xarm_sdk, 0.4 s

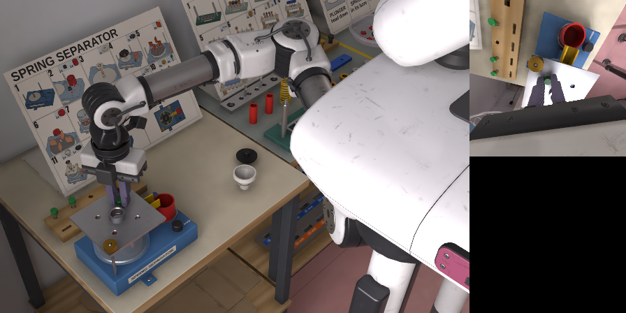R 678 155 134, 0 1 -100, -86 -50 0, 14. Base. Camera -70 582 989, 53 -53 -67, -70 -71 0
arm.set_servo_cartesian([678.0, 155.2, 134.3, -179.8, 0.4, -59.7])
arm.set_gripper_position(107)
base.move(0.0, 0.0, 0.0)

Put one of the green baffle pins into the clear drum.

arm.set_servo_cartesian([678.0, 155.2, 133.3, -179.8, 0.4, -59.7])
arm.set_gripper_position(223)
base.move(-0.1, 0.1, 0.0)
